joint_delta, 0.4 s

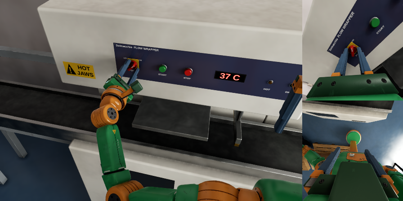R joints 163 -11 -111 52 -13 111 -116, 225 42 1354, 0 0 -100, 0 -100 0, 80. L joints 5 51 39 89 -94 43 -84, 477 466 1261, 100 1 0, 1 -67 -74, 28. Torso joints 932. Camera -107 247 1677, 72 19 -67, 25 -97 -1

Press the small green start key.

R501501500502500500500500 L425470579583486522534500
